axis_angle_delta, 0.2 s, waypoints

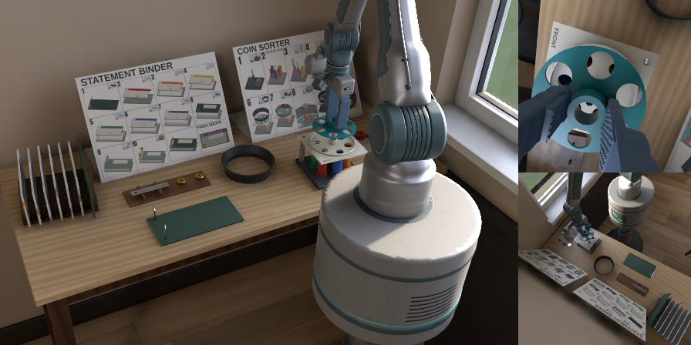R 472 -86 174, 0 0 -100, 100 2 0, 35. Base. Camera -826 689 1076, 74 -32 -59, -37 -93 3

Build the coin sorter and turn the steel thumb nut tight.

position: -0.1 0.0 -0.6; rotation: 0.14 -0.99 -0.04 0.4; gripper: 2.5
base: 0.0 0.0 0.0
